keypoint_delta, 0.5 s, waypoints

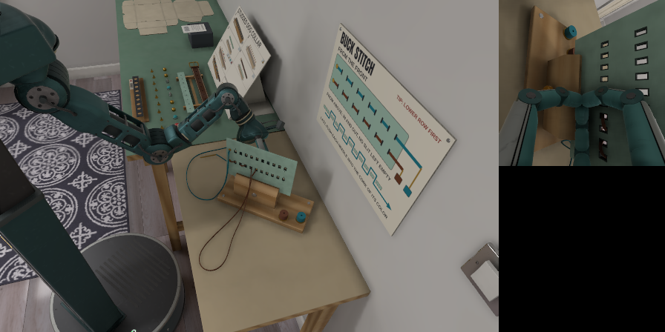R 66 772 686, 24 58 -78, -67 -48 -56, 2, tips 0 -8 137, 7 4 137, -10 6 137. Base. Camera 889, 3 74 67, 100 -4 0

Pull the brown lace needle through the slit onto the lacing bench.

R505507512497498497503502502t500506495i491495492m510494493 B500500500
